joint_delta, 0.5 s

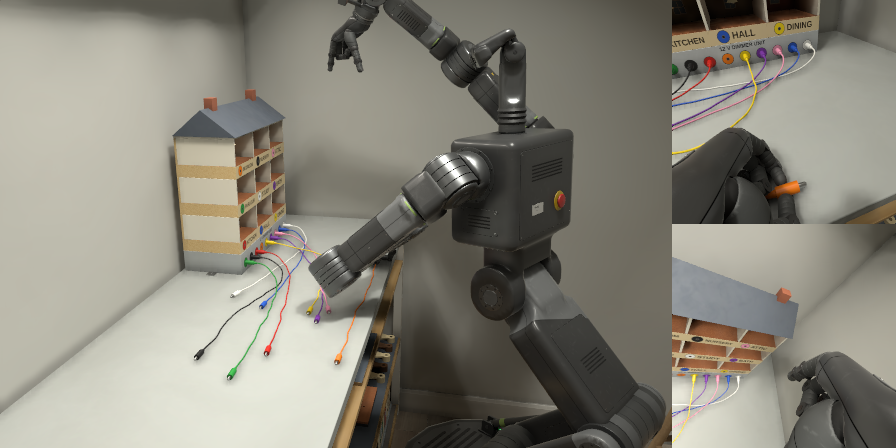R joints 142 -16 -82 26 90 -102 42, 497 84 547, -1 0 -100, 100 0 -1, 72, tips 15 -12 123, 15 106 124, 6 44 74, -10 40 66, -21 39 60. L joints 45 33 -79 130 -1 -95 125, 393 45 -3, 28 -45 -85, -84 -53 0, 2, tips 18 -34 106, 18 -57 108, 6 -43 74, -10 -40 66, -21 -39 59. Torso joints 249. Base. Camera -668 1220 602, 69 -66 -30, -69 -73 -1

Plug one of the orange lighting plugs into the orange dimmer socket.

R500500500500500500500500t500500500i500500500m500500500r500500500l500500501 L505498507510510487494498t504473481i506525480m500500495r500500495l501498495 B500500500
